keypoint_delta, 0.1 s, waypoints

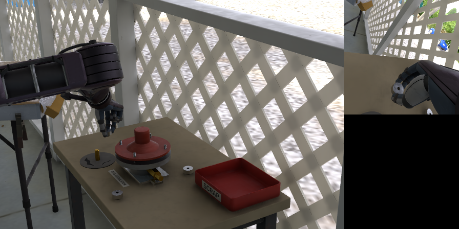R -197 562 1328, 0 100 0, 33 0 94, 18, tips 12 23 104, 20 54 106, 5 53 105, -8 35 47, -18 35 43. Base. Camera 613, -1 36 93, 100 3 0

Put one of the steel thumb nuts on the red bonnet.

R523459443500501513498501484t501512497i499492498m500496498r499501499l500499501 B500500500
